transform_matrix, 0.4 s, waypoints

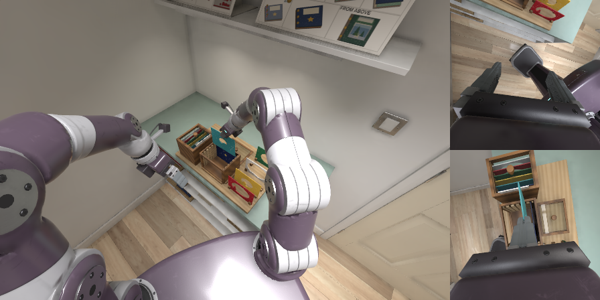R 582 -214 1094, 44 25 -86, 50 -87 0, 1. L 356 36 1211, -3 -27 -96, -80 -58 19, 94. Base. Camera 15 -26 1710, 60 -21 -77, -33 -95 0
right matrix: 0.750 0.495 0.439 0.582 0.428 -0.869 0.250 -0.214 0.505 0.001 -0.863 1.094; gripper: 0.001
left matrix: 0.605 -0.795 -0.034 0.356 -0.773 -0.576 -0.265 0.036 0.191 0.187 -0.964 1.211; gripper: 0.094
base: 0.000 0.000 0.000

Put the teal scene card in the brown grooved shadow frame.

right matrix: 0.714 0.495 0.494 0.575 0.407 -0.869 0.283 -0.219 0.570 -0.001 -0.822 1.017; gripper: 0.000
left matrix: 0.605 -0.796 -0.033 0.355 -0.773 -0.576 -0.266 0.036 0.192 0.187 -0.963 1.211
